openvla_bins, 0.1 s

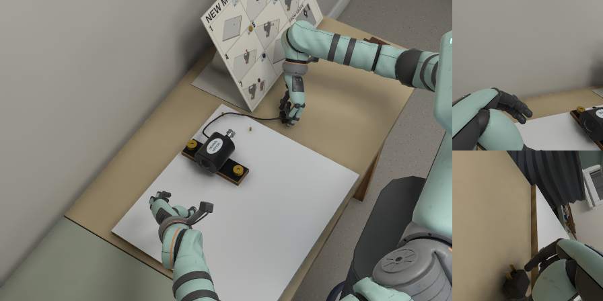R 155 -93 1680, -36 62 70, 26 79 -56, 29, tips 13 11 104, 13 68 105, 5 36 62. L -100 113 1372, 34 -11 93, 88 39 -28, 50, tips 13 -8 104, 18 -70 105, 4 -71 105. Base. Camera 1336, 0 -58 -82

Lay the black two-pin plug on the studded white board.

128 128 129 128 128 128 91 128 128 128 128 128 128 128 128 128 128 128 128 128 128 128 160 128 128 128 128 128 128 128 128 128 128 128 128
